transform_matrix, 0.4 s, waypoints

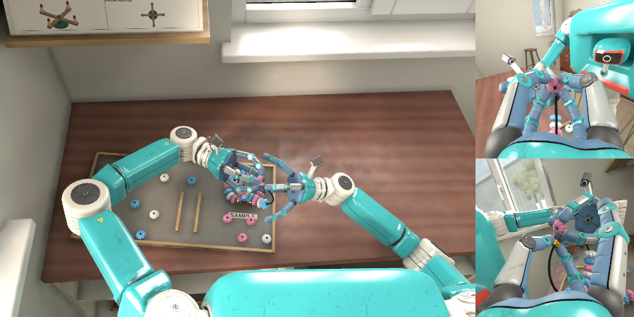R 389 74 199, -18 92 35, 39 40 -83, 6, tips 0 -9 123, 75 0 122, 0 10 123, -75 0 122. L 401 97 220, -53 -84 6, -62 44 66, 20, tips 0 18 123, 17 0 123, 0 -16 122, -17 0 122. Base. Camera -138 196 1080, 57 -5 -82, -3 -100 4
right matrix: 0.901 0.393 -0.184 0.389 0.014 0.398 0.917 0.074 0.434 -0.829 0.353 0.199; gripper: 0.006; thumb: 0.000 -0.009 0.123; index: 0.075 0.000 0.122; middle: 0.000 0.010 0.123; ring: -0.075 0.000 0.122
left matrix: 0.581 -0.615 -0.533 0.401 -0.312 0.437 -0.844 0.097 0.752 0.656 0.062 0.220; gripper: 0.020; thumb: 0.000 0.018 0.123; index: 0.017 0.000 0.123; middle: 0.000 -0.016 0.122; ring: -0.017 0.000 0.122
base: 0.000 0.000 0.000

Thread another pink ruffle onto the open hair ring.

right gripper: 0.000; thumb: 0.000 -0.003 0.119; middle: 0.000 0.001 0.118
left matrix: 0.578 -0.618 -0.533 0.400 -0.320 0.429 -0.845 0.097 0.751 0.659 0.050 0.214; gripper: 0.005; thumb: 0.000 0.014 0.122; index: 0.011 0.000 0.120; middle: 0.000 -0.010 0.120; ring: -0.011 0.000 0.120
